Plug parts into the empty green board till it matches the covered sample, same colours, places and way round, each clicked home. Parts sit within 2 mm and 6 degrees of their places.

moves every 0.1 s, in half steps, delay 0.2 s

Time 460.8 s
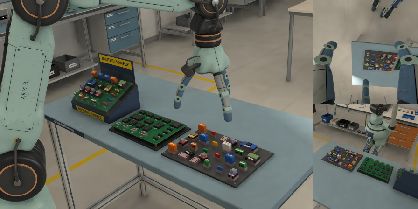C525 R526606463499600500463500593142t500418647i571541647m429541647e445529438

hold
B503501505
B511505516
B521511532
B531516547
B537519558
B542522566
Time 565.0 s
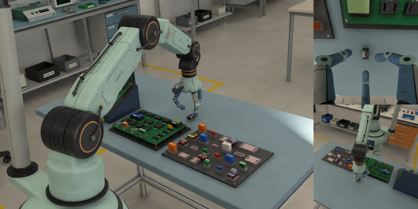C525 R522678602499600500470500595050t500459643i525514633m474515634e483576535

Rt500510494i497498500m503498500
Rt500507497m502499500
Rt500505499
Rt500494503i498499499m502499499
Rt500496501i495497497m505497497
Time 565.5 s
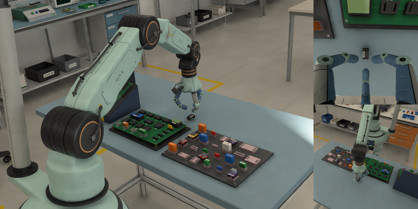C525 R522678602499600500470500595033t500474633i520512633m479512633e483576535

Rt500503499i501500500m500500501
Ri502501501m499501501
hold
hold
R500512500t500501500m499500500
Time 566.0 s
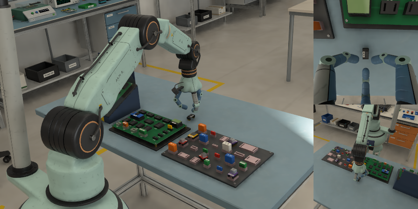C525 R522678602499600500470500595031t500475633i520511633m480512633e483576535

R500526500500502500500
R500532500
R500532500
R499524499
R500514500
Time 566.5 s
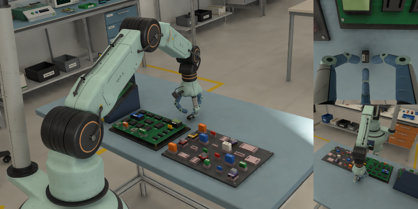C525 R522684602499600500471500596031t500476633i520512633m479512633e484579536

hold
R500502500
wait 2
Rt500505500i496498500m505498500
hold
Rt500505500i495498500m504498500
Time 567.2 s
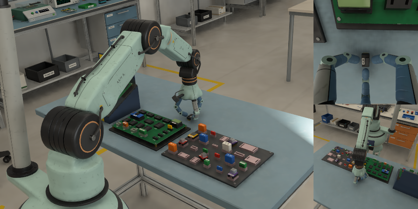C525 R521686602500600500471500596031t500476633i520512633m480512633e484580537

Rt500504500i495497500m504497500
Rt500503500i496497500m504497500
Rt500504500i496497500m504497500
Rt500501498i497498498m502499498
Rt500502497i495497496m505498496
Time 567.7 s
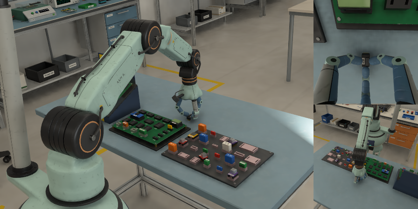C525 R521686602500600500471500596018t500483633i515508633m485508633e484580537

R500498500m504498496
R500490500i496498497
R496476499500504500500
R487460496500514500500
R474454492500528500500
